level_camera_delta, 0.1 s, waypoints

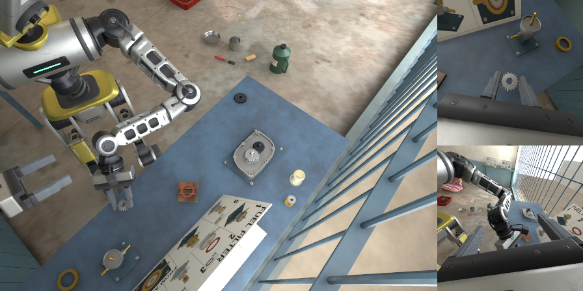R -380 589 241, 72 24 65, 69 -38 -61, 110. L -295 826 220, 10 77 -64, -99 0 -16, 38. Base. Camera 905, 1 89 46, 100 -1 0

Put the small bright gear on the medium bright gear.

R500500500 L576471533500471500490 B500500500
